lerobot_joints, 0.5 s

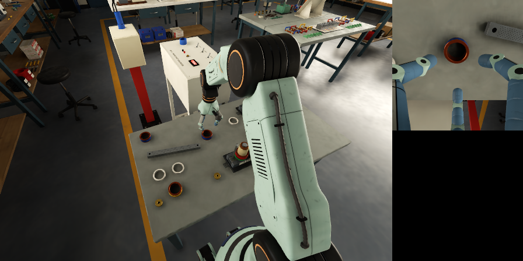R joints 11 36 88 2 50 -73, 533 -109 108, -1 0 -100, 50 86 0, 68, tips 0 -42 146, 37 21 146, -36 21 147. Torso joints 282. Base. Camera 43 178 709, 59 -27 -76, -42 -91 0
{"j1.pos": 11.4, "j2.pos": 35.5, "j3.pos": 88.0, "j4.pos": 2.2, "j5.pos": 49.6, "j6.pos": -72.6, "grip.pos": 48, "thumb_x.pos": 0.0, "thumb_y.pos": -42.3, "thumb_z.pos": 146.0, "index_x.pos": 36.6, "index_y.pos": 21.2, "index_z.pos": 146.3, "middle_x.pos": -36.4, "middle_y.pos": 21.2, "middle_z.pos": 146.7, "t1.pos": 282.0, "forward.pos": 0.0, "left.pos": 0.0, "turn_left.pos": 0.0}

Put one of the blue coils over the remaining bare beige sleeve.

{"j1.pos": 11.6, "j2.pos": 39.8, "j3.pos": 88.8, "j4.pos": 2.5, "j5.pos": 44.5, "j6.pos": -73.1, "grip.pos": 48, "thumb_x.pos": 0.0, "thumb_y.pos": -41.9, "thumb_z.pos": 146.1, "index_x.pos": 37.1, "index_y.pos": 20.7, "index_z.pos": 146.3, "middle_x.pos": -36.3, "middle_y.pos": 21.3, "middle_z.pos": 146.8, "t1.pos": 282.0, "forward.pos": 0.0, "left.pos": 0.0, "turn_left.pos": 0.0}
